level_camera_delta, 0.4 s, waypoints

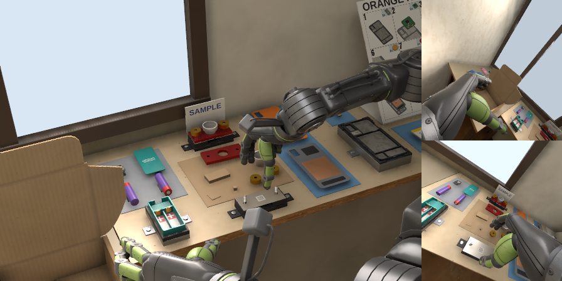R 60 817 1107, -14 99 -4, -37 -1 93, 75, tips 15 3 125, 24 92 125, 6 94 126, -10 40 66, -21 39 59. L -80 611 665, -12 38 92, 99 10 9, 96, tips 15 12 123, 21 -106 124, 4 -106 125, -13 -107 122, -28 -104 102. Base. Camera 900, -2 56 83, 100 4 0

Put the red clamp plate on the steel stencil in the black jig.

R466494581502502493478t500510500i500488500m500487500r500500500l500500500 L500500500 B500500500
